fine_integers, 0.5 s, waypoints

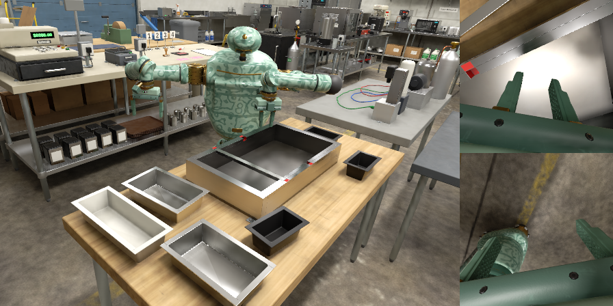R 471 -414 929, 1 -1 -100, 0 -100 1, 110. L 451 124 910, 0 1 -100, -23 97 1, 38. Base. Camera 1804 -28 1431, -89 0 -45, -3 100 6
47100,-41447,92890,31364,13,140,11000,45140,12363,91029,-3635,31176,94,3833,0,0,0

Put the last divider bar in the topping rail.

47089,-41448,92894,31371,13,145,11000,41127,3289,88907,5742,30853,11,3833,3,-2,-1
